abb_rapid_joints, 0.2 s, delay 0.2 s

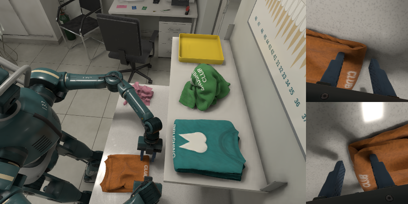R joints 74 33 -70 73 -86 89 -50, 537 -144 943, -12 34 -93, -99 1 13, 44. L joints 88 11 -95 63 -71 74 -42, 535 -19 941, -12 -33 -94, 99 -1 -12, 43. Torso joints 405. Base. Camera 583 -357 1813, -4 62 -78, 100 6 0
T_ROB_R: MoveAbsJ [73.7,32.6,-70.3,72.9,-85.9,89.4,-50.3], vmax, fine, tool0;
T_ROB_R: g_MoveTo 43.6;
T_ROB_L: MoveAbsJ [87.9,11.3,-95.4,62.5,-70.8,73.7,-41.9], vmax, fine, tool0;
T_ROB_L: g_MoveTo 43.4;
Set_torso [405.3];
Set_base [0.0,0.0,0.0];

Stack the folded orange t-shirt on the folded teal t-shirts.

T_ROB_R: MoveAbsJ [72.1,32.3,-70.9,72.0,-86.8,87.6,-51.5], vmax, fine, tool0;
T_ROB_L: MoveAbsJ [86.5,10.7,-96.8,61.4,-71.0,72.0,-42.8], vmax, fine, tool0;
Set_torso [408.1];
